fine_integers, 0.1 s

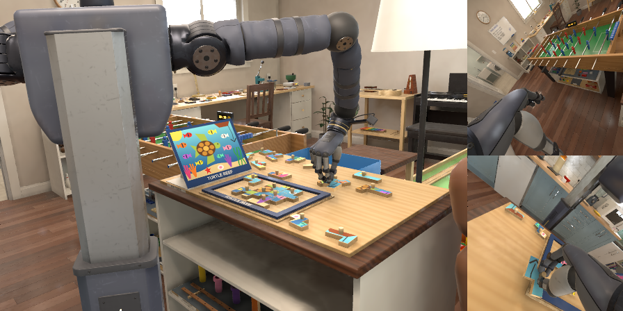R 191 -583 86, 0 0 -100, -50 87 0, 5, tips 15 36 124, 24 57 125, 7 56 125, -10 40 63, -22 39 57. L 539 219 387, 0 0 -100, -100 0 0, 96, tips 15 12 123, 21 -106 124, 4 -106 125, -13 -107 122, -28 -104 102. Base. Camera -908 -139 473, 96 -14 -25, -16 -99 -5
19115,-58349,8573,8158,-30334,77,528,1487,3634,12431,2397,5683,12528,651,5640,12534,-1010,4050,6341,-2152,3948,5728,53948,21874,38748,-22215,22213,6,9600,1507,1200,12308,2108,-10566,12423,400,-10619,12530,-1252,-10690,12154,-2812,-10438,10222,0,0,0

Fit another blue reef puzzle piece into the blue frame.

20556,-53520,9060,7094,-30598,75,0,1491,3992,12332,2366,5569,12488,642,5498,12441,-1044,4065,6404,-2126,3944,5718,53996,21887,38735,-22217,22216,1,9600,1507,1200,12308,2108,-10566,12423,400,-10619,12530,-1252,-10690,12154,-2812,-10437,10222,0,-1,0
